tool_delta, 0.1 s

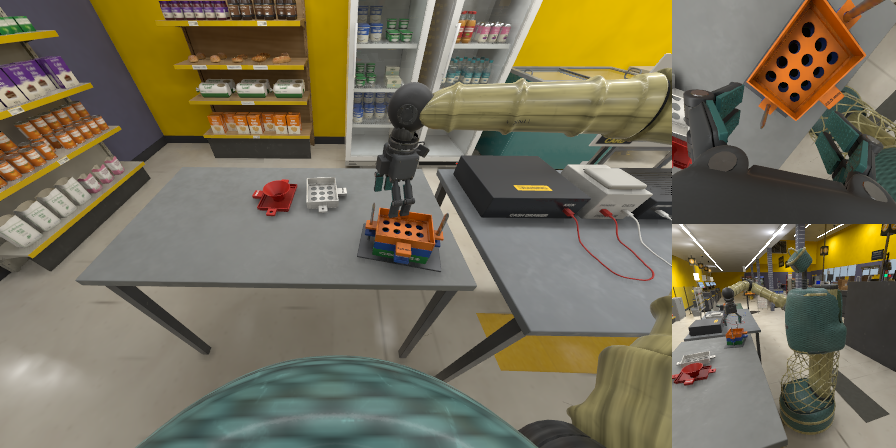R 146 381 471, 0 100 -1, 21 -1 -98, 100. Base. Head -1 45. Camera 567, 0 71 71, 100 0 0

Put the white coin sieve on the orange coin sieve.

R495474499501500535500 B500500500 E501500
